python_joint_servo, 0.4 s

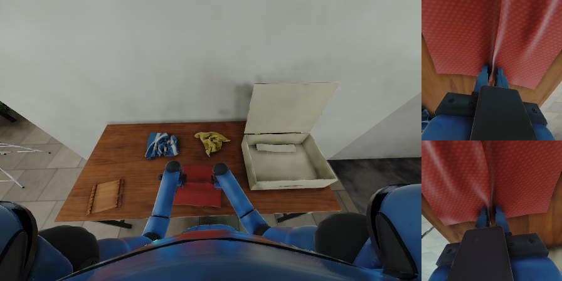R joints -26 -1 94 0 -93 -59, 394 -64 16, 0 0 -100, 100 -9 0, 20. L joints -8 -3 96 0 -94 -87, 415 167 16, 0 -1 -100, -100 9 0, 20. Torso joints 756. Base. Camera 102 -3 873, 60 -2 -80, -4 -100 0
right.servo_j([-0.450, -0.019, 1.649, -0.001, -1.629, -1.026])
right.gripper.move(0.020)
left.servo_j([-0.141, -0.047, 1.679, 0.006, -1.634, -1.519])
left.gripper.move(0.020)
torso.move(0.756)
base.move(0.000, 0.000, 0.000)

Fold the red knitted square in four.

right.servo_j([-0.446, -0.016, 1.635, 0.004, -1.625, -1.031])
right.gripper.move(0.015)
left.servo_j([-0.143, -0.047, 1.671, 0.003, -1.623, -1.517])
left.gripper.move(0.015)
